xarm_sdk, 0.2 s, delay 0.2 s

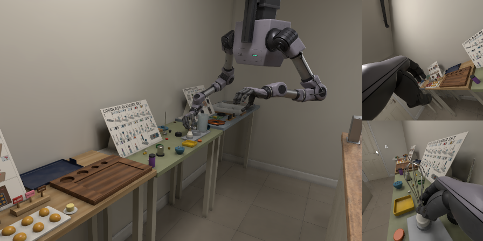R 279 -277 868, 16 66 -73, 99 -13 11, 5, tips 17 38 124, 21 58 126, 5 57 125, -12 43 56, -28 40 50. L 371 280 1145, 67 -2 -74, -72 22 -66, 40, tips 15 -19 124, 23 -74 125, 5 -75 125, -13 -75 122, -34 -75 109. Base. Camera 1277 1230 1393, -50 -83 -26, -86 51 6
right.set_servo_cartesian([279.4, -277.4, 868.0, 171.8, -42.2, 88.0])
right.set_gripper_position(42)
right.move_thumb(16.6, 37.5, 124.0)
right.move_index(21.4, 57.9, 126.1)
right.move_middle(5.0, 56.6, 124.6)
right.move_ring(-11.8, 42.6, 55.7)
right.move_little(-27.8, 40.4, 50.4)
left.set_servo_cartesian([370.7, 279.9, 1144.5, -138.5, 7.6, -100.2])
left.set_gripper_position(358)
left.move_thumb(15.1, -19.0, 124.1)
left.move_index(22.9, -74.3, 125.4)
left.move_middle(5.0, -74.6, 125.3)
left.move_ring(-13.2, -74.7, 121.8)
left.move_little(-33.9, -75.0, 109.5)
base.move(0.0, 0.0, 0.0)

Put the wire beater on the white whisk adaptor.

right.set_servo_cartesian([276.5, -276.5, 857.8, 172.2, -41.9, 87.8])
right.set_gripper_position(0)
right.move_thumb(20.7, 76.6, 101.9)
right.move_index(19.4, 33.9, 115.1)
right.move_middle(5.0, 38.6, 114.1)
right.move_ring(-11.6, 42.3, 56.1)
right.move_little(-27.5, 40.1, 50.6)
left.set_servo_cartesian([370.2, 280.5, 1144.5, -138.5, 7.6, -100.2])
left.set_gripper_position(357)
left.move_thumb(15.2, -18.9, 124.1)
left.move_index(22.7, -73.8, 125.3)
left.move_middle(5.0, -74.0, 125.3)
left.move_ring(-13.6, -75.1, 121.7)
left.move_little(-34.0, -75.2, 109.5)
base.move(0.0, -0.1, 0.0)
